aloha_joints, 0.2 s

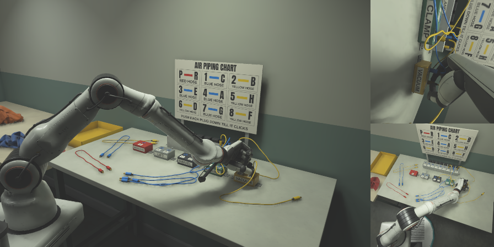R joints 60 42 90 -35 -32 -29, 525 -715 56, 15 -87 -47, 99 14 5, 0, tips 21 53 155, 26 80 157, 9 64 89, -15 61 79, -31 60 72. Torso joints 471. Base. Camera -573 -666 596, 93 22 -30, 23 -97 1
[1.053, 0.735, 1.567, -0.618, -0.555, -0.498, 0.00, 0.021, 0.053, 0.155, 0.026, 0.080, 0.157, 0.009, 0.064, 0.089, -0.015, 0.061, 0.079, -0.031, 0.060, 0.072, 0.471, 0.000, 0.000, 0.000]

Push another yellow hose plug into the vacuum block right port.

[1.053, 0.750, 1.566, -0.609, -0.556, -0.512, 0.00, 0.027, 0.069, 0.147, 0.029, 0.063, 0.148, 0.009, 0.064, 0.089, -0.015, 0.062, 0.079, -0.031, 0.060, 0.072, 0.471, 0.000, 0.000, 0.000]
